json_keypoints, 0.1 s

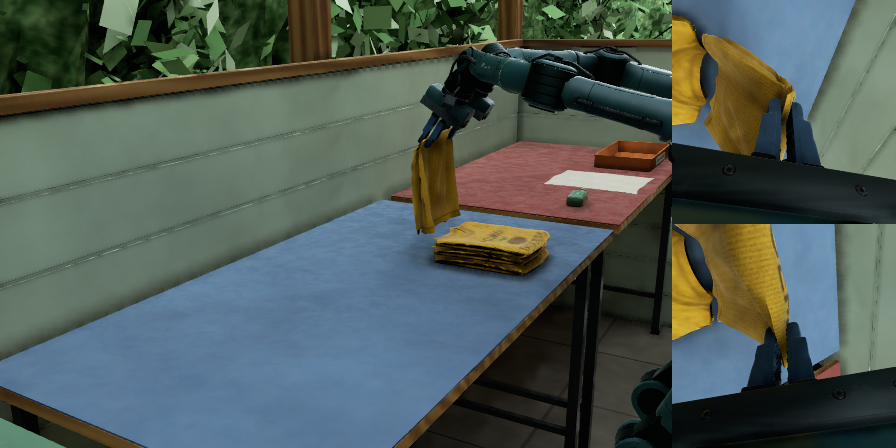R 677 -62 1070, 54 2 -84, 84 0 54, 8. L 677 73 1068, 54 -1 -84, 84 0 54, 7. Base. Camera -13 1656 1354, 49 -83 -27, -86 -50 -2
{"right": {"points": [612.5, -64.0, 1170.9, 664.9, -62.1, 1062.1, 688.4, -62.2, 1077.0]}, "left": {"points": [612.0, 74.6, 1169.3, 688.4, 73.5, 1075.8, 665.5, 73.4, 1061.1]}, "base": [0.0, 0.0, 0.000]}

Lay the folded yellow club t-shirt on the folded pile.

{"right": {"points": [600.9, -63.9, 1163.5, 654.5, -62.1, 1055.3, 677.2, -62.2, 1069.9]}, "left": {"points": [600.5, 74.5, 1162.3, 675.8, 73.4, 1068.1, 655.3, 73.3, 1054.8]}, "base": [0.0, 0.2, 0.000]}
